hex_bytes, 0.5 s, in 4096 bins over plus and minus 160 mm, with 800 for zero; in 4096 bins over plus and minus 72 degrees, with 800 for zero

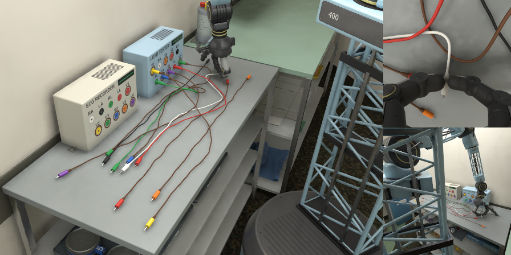R 151 768 1499, 10 99 8, -34 -4 94, 3, tips 0 -16 158, 30 125 155, 0 11 160, -30 126 156. Base. Camera 790, 2 57 82, 100 -4 0

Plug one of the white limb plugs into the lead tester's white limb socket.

8117BE7307ED807765FFF800800800800800800800800800800800800800800800
